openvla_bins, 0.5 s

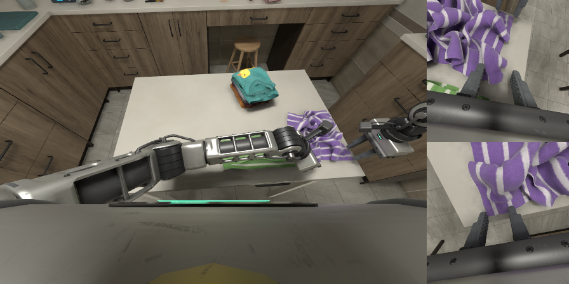R 500 33 501, 0 47 88, -6 -88 47, 34. L 329 50 479, 74 24 63, 15 85 -51, 45. Base. Head 0 62. Camera 1333, 0 -47 -88

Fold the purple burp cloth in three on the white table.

128 136 142 128 128 128 80 133 137 145 128 128 128 103 128 128 128 128 128
